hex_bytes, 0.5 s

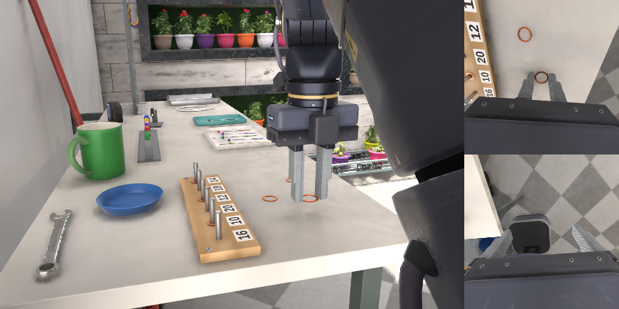R 389 52 534, 0 100 0, 97 0 22, 110. L 103 194 478, 0 100 0, 97 0 23, 25. Camera 1030, -1 28 96, 100 2 0

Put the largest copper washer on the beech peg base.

7FE7FC7FE8008008000008E62F6661800800800CE6
